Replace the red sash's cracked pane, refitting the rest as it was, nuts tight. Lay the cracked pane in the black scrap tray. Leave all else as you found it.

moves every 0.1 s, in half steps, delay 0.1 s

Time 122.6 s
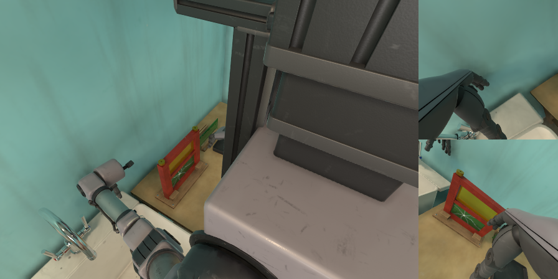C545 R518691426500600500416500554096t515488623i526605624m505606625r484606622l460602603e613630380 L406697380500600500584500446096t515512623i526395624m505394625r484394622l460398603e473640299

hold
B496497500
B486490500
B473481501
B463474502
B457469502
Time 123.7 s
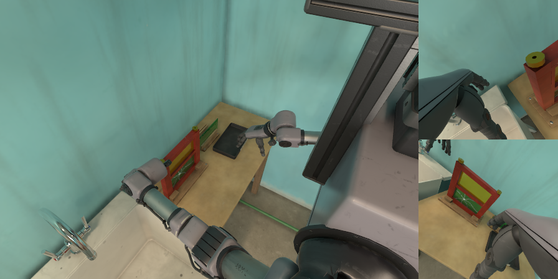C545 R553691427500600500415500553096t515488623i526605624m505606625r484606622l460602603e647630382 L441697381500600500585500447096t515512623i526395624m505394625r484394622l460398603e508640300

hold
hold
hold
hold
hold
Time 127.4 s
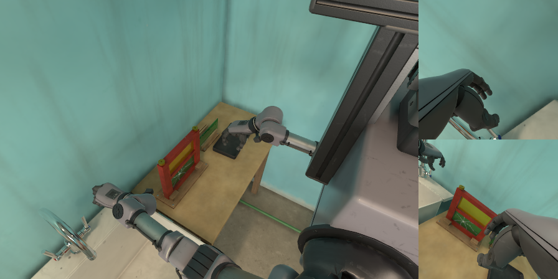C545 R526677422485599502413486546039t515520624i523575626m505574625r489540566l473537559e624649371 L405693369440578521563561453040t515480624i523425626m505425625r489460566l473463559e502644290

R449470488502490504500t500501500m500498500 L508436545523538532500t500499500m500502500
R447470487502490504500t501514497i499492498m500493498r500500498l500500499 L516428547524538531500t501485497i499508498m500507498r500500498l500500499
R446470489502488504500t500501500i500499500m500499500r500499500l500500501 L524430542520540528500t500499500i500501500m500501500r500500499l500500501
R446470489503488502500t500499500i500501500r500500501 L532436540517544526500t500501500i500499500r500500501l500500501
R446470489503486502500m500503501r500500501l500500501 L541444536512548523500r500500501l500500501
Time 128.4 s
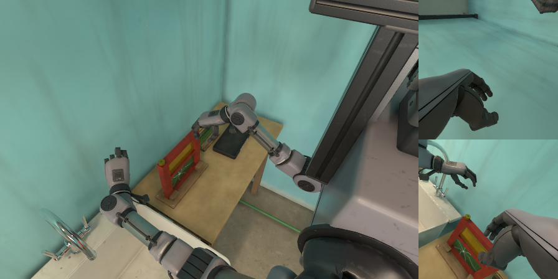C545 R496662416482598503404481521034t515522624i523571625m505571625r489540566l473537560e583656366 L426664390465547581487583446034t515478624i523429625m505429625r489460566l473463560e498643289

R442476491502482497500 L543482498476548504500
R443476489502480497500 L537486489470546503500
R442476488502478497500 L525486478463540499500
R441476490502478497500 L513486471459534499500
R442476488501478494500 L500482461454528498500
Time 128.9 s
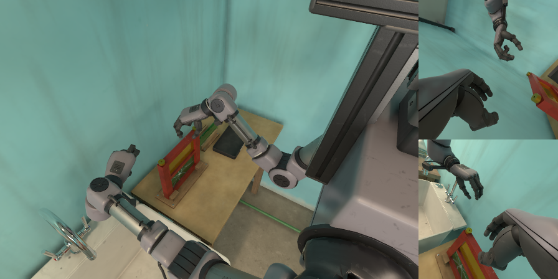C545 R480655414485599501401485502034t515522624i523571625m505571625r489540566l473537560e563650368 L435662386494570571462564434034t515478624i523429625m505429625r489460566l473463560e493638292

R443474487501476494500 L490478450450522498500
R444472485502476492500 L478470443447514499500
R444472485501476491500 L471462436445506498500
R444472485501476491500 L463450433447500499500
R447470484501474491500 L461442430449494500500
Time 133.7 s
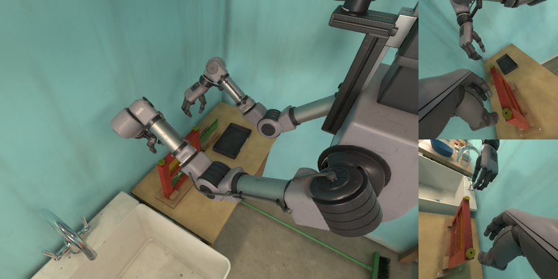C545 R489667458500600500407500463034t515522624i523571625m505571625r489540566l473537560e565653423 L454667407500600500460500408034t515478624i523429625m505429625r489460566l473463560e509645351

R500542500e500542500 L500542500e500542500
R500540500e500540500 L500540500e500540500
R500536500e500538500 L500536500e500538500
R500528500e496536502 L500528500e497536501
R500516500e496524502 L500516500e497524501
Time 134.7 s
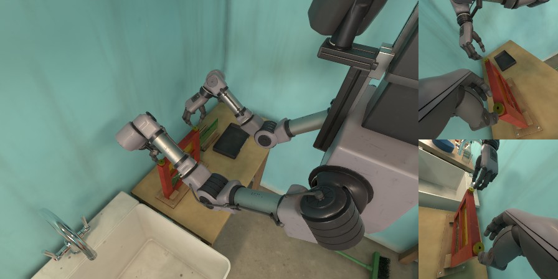C545 R489678458500600500407500463034t515522624i523571625m505571625r489540566l473537560e564665423 L454679407500600500460500408034t515478624i523429625m505429625r489460566l473463560e508657351

R500512500 L502510497500498500500
R499524502 L504520493
R500534500 L505530491500498500500
R498534499t500501500i500498500m500498500 L503534495t500499500i500502500m500502500
R500532500t500504500i500495500m500495500 L501530498t500496500i500505500m500505500
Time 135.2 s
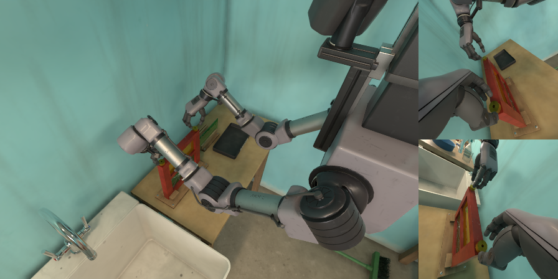C545 R488684458500600500407500463034t515522624i523571625m505571625r489540566l473537560e566667422 L455684405500600500462500408034t515478624i523429625m505429625r489460566l473463560e510661349

R500522500 L500522500
R500512500t500504500i500495500m500495500 L500512500t500496500i500505500m500500499
R500504500t500503501i500496500m500499500 Lt500497501i500504500m500499500
Rt500503501i500499500 Lt500497501i500501500m500499500
Rt500499500i500498500m500499500 Lt500498499i500503499m500502499
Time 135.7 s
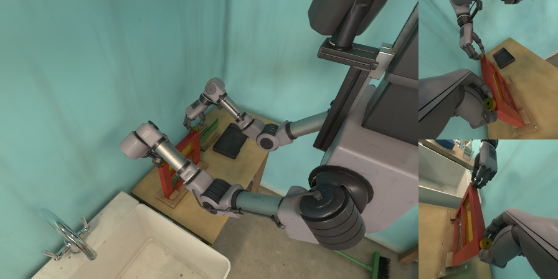C545 R488688458500600500407500463024t515527624i522566626m505567626r489540566l473537560e567668422 L455687405500600500462500408026t516473625i522433626m505430625r489460566l473463560e511661349

R500500500500494500500t500510497i499493498m500493498r500500499l500500498 L500502500500494500500t501485495i499510497m500509497r500500498l500500498
R500500500500464500500t501519493i499488496m500489496r500500497l500500497 L500500500500464500500t502474490i499516495m500514495r500500497l500500497
R502498501500434500500t502522492i499487496m500488495 L500498500500432500500t503468485i498520493m500517493r500500497
R501498503500420500500r500500497l500500497 L500498500500418500500t504469485i498520493m500517493r500500497l500500497
R501498503500416500500t502515496i499490498m500491497 L500498500500416500500t504476490i499515495m500513495
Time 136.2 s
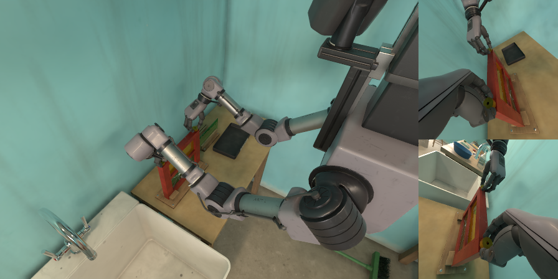C545 R488688458500600500424500435020t515530623i522565625m505565625r489540563l473537557e563660430 L456688405500600500495500400019t514468623i522435625m505433624r489460563l473463557e520669349

R501498503499420502500t500505499i500497499m500497499r500500501l500500501 L499498502499420502500t501492498i500505499m500504499r500500501l500500501
R500498504499428502500t500499500i500500499m500501500 L497498501499428502500t500501500i500499500m500499500
R499498502500476500500t500499500i500501500 L496498500500478500500t500501500
R495498497501542498500 L493500500497544501500t500501500i500499500m500499500
R495500481501574498500t500498500i500499500m500500499 L483500509497578501500m500499500
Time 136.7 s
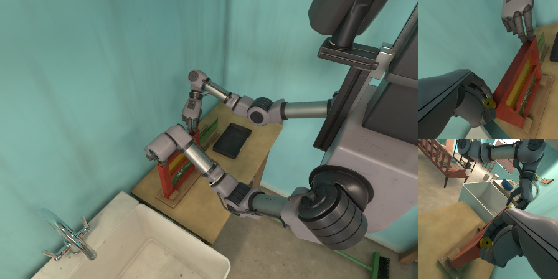C545 R488688459500600500461500408024t515529624i522567626m505567626r489540564l473537558e558650434 L455687406500600500540500408023t515471624i522433625m505432625r489460563l473463558e527672351

R499500467500582500500t500497500i500502500m500503500 L475500522500586500500t499501500i500498500m500498500
R483500490499582502500 L505498515501586498500t499498499m500499500
R465502530499582502500 L549498499501586498500m500501500
R489500549500556500500t501507499 L545498476503558499500t501494498m500501500
R531498542500522500500t499509498 L510498452503524499500t503491498
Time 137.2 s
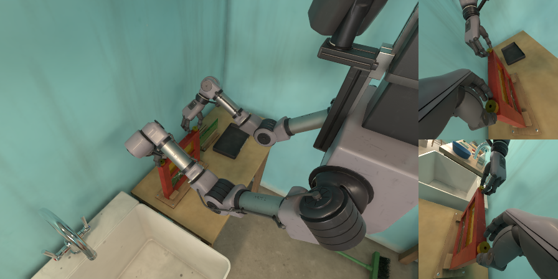C545 R484688460500600500409500458035t516519625i522569626m505569625r489540564l473537558e564664426 L459687407499600499466499406032t512478624i522431626m505431625r489460564l473463558e514664350

R540500510t500504499i500501500m500501500 L479500462t502495499
R528502477t499500500r500500501l500500501 L465502493t501502501i500499500m500501500r500500501l500500501
R521504457i499493499 L454502507498498499500m500507499
R521506454t500498501i499489498 L455504508t500503501m500510498
R494506459i499488498 L478502524i499508499m500509498
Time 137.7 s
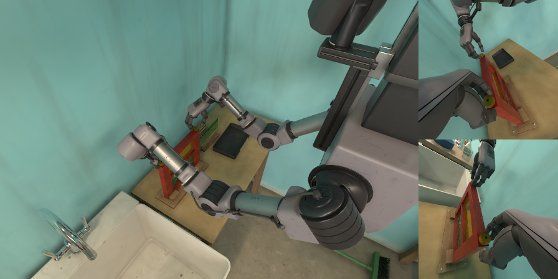C545 R491687459499600500407499464037t515525624i523576626m505578627r489540565l473537559e569670421 L452687404500600501460501408033t515473623i523422626m505428626r489460564l473463558e507658348

R458504473i500495499m500490498 L514502543t500501500i499511498m500502499
R448500509i500501500 L543500533i499509498m500499500
R462498545m500499500r500500501 L557500499t500502501i500501500m500497501r500500501
R499498556t495504499 L543502463t503497500i500498501
R534498548t493512498i500501500 L509502447t505492500
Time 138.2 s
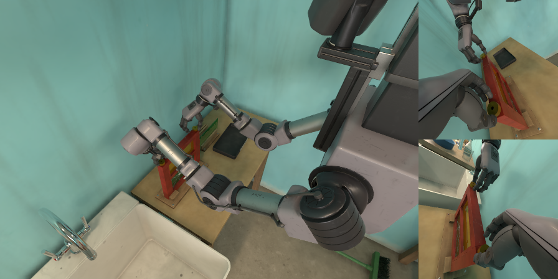C545 R484688460501600500407501463038t518516625i522569625m505569625r489540565l473537559e564664425 L459687407500600500461500408034t512480625i522432625m505431625r489460565l473463559e514664350

R541500513t498505499m500501500l500500501 L475500459t502497499
R527502474t500501500 L465500493t501500500i500499500l500500501
R521504457 L455500508t500501500
R522504452i499489499 L454502510m500510498
R494504459i499489499 L476500525i499507499m500509498
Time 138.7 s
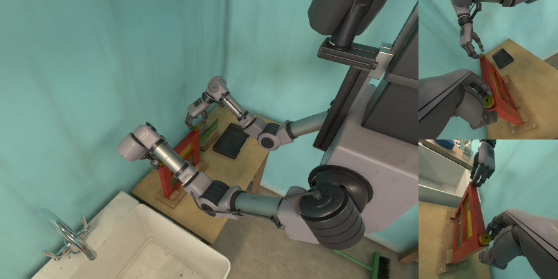C545 R491687459499600500407499463037t515524624i523575626m505577627r489540566l473537560e569670421 L452687404501600500460501408036t515475624i523422626m505427626r489460565l473463559e507658348

R460504474i500495499m500491498 L511500544i499510498m500502499
R450500510i500501500m500495499 L543500533i499508498m500499500
R462498545t500499500m500499500 L559500498t500501500i500501500
R499498556t496504499 L542502462i500499501m500498501
R535498547t495511499 L507500446t504492499i500498501
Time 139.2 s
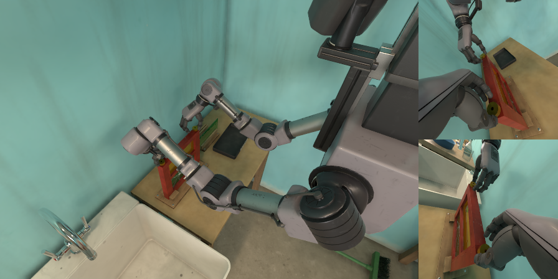C545 R484688460501600500407501463039t517516625i522569625m505569625r489540566l473537560e564664425 L459687407500600500461500408035t513481625i522431625m505431625r489460565l473462559e514664350

R542500511i500501500m500501500 L475500459t501497500
R527502474t500501500 L465502493t500499500r500500501
R521502457i499494499 L454502507m500507498
R521504454i499489499 L454502510m500510498
R494504459i499489499m500495499 L477500526t500501500m500509498
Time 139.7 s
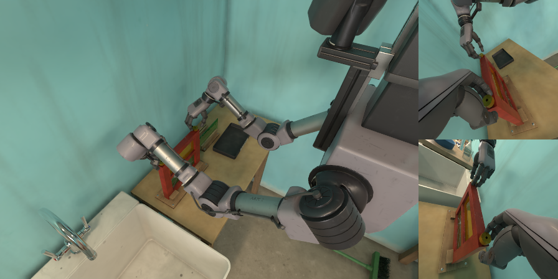C545 R491687458499600500407499463038t515524624i523575626m505578627r489540566l473537560e569670420 L452687404501600500460501408037t515476624i523421626m505427626r489460566l473462559e507658348

R460504474i500496500m500490498 L514500543i499511499m500502500
R448500509i500501500 L543500533i499508498m500499500
R462498547m500499500 L557500499i500501499
R501498557i500502500 L541502464t502497500i500498500m500498500
R535496547t494512499 L507500446t503493499
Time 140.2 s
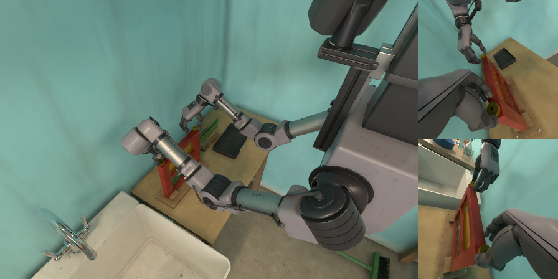C545 R484688460501600500407501463038t517516625i523570625m505569625r489540566l473537560e564664425 L459687407500600500461500408035t514481625i522432624m505430625r489460566l473462559e514663350

R540498510t498505499m500501500 L475500457t501497500
R529502475t500501500 L463502492t500499500
R523504458 L454500510m500507499
R521504457i499490499 L454500510m500511498
R502506466i499489499 L476500516i499508499m500509498
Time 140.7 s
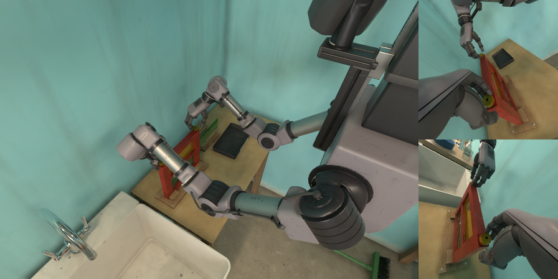C545 R491686458499600500407499463038t515524624i523575626m505578627r489540566l473537560e569670421 L452687404501600500460501408037t515476624i523421626m505427626r489460566l473462559e507658348

R477506479i500495499m500490498 L506502525i499511499m500502500
R472502504i500501500m500492498 L524502519i499511499m500498501
R481498524m500498500 L528500500i500505500
R495498520m500501500 L520500491i500499500
R499500506m500502501 Li500497500
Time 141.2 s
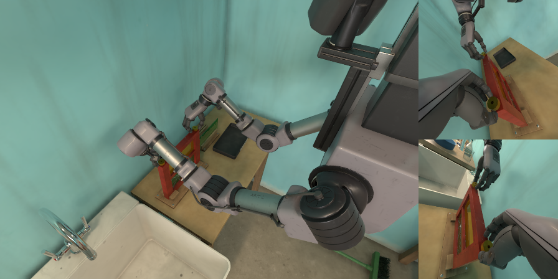C545 R487687458500600500407500463031t515523624i523570625m505568625r489540566l473537560e566667422 L455687407500600500461500408030t515476624i522433625m505430625r489460566l473462559e510660350

hold
hold
R497500482 L490498517i500499500
R491500472 L485498528
R477498500 L513496513
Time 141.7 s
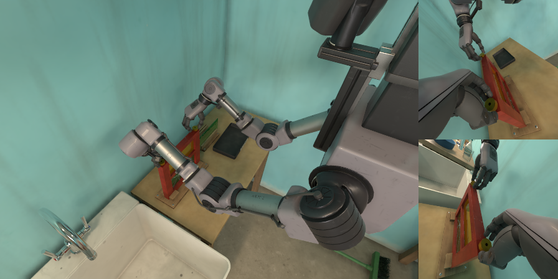C545 R487687456500600500407500463033t515522624i523570625m505570626r489540566l473537560e565667420 L454687408500600500461500408033t515478625i523430625m505430626r489460566l473462559e509657351

R473498542 L546498490
R505498554t498509499 L533502464
R537496539t498511499 L500500449t503494499
R538500502t500503500 L474500466
R526502472 L462502498t501500500m500502499
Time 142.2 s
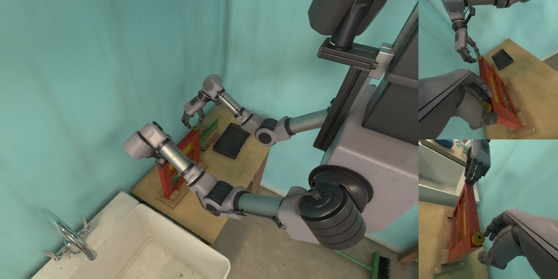C545 R489687463499600500407500463034t515525624i523577626m505570626r489540566l473537560e568667426 L457687402500600501461501408035t515476624i523429625m505423627r489460566l473462559e511664347

R521504457t500498500i499493499 L453502509t500501500m500508498
R517504456t500499500i499490499 L461502511m500509498
R488506462i499490499 L487502529i499509499
R455504478i500497500m500492498 L520500545i499511499m500501500
R449498518i500501500 L547498526i499506499m500499500
